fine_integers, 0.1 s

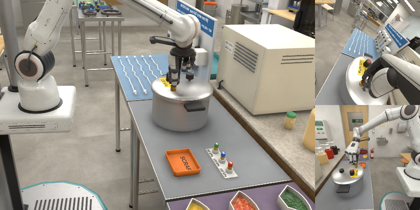R 609 3 221, 0 0 -100, 21 98 0, 5, tips 21 51 176, 34 80 179, 8 76 177, -14 57 88, -30 57 79. Base. Camera 333 -1186 735, 15 87 -46, 99 -15 5
60907,257,22064,-3356,-31227,-10,526,2080,5137,17609,3433,7950,17858,835,7636,17681,-1382,5671,8835,-2981,5662,7926,0,0,0

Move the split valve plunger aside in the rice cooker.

60892,216,23475,-3358,-31232,0,0,2214,5870,17416,3273,7236,17627,891,7431,17640,-1382,5771,8435,-2980,5762,7626,0,5,1
